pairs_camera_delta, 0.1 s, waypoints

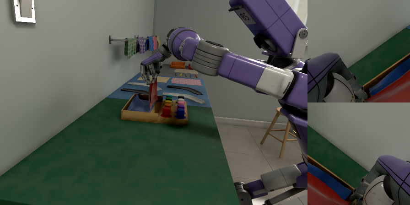R -4 -149 1218, -7 96 27, -100 -9 3, 0, tips 16 34 123, 21 44 124, 5 42 123, -13 47 122. L -22 -94 1020, -8 96 26, 99 10 -9, 0, tips 17 -31 124, 21 -44 124, 4 -43 123, -13 -47 122. Base. Camera 385, 6 -95 -29

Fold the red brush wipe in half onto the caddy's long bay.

R: position x=-2 y=+8 z=+1 rotation rx=-0.8 ry=+0.1 rz=+0.5 thumb thumb_x=+5 thumb_y=+37 thumb_z=-19 index index_x=-3 index_y=-21 index_z=-12 middle middle_x=+1 middle_y=-8 middle_z=-5 ring ring_x=+0 ring_y=+1 ring_z=+0 | L: position x=-2 y=+12 z=+2 rotation rx=+1.0 ry=+0.1 rz=+0.2 thumb thumb_x=+4 thumb_y=-39 thumb_z=-19 index index_x=-3 index_y=+21 index_z=-13 middle middle_x=+1 middle_y=+8 middle_z=-5 ring ring_x=+0 ring_y=+0 ring_z=+0 | base forward=+0 left=-1 turn_left=+0.0
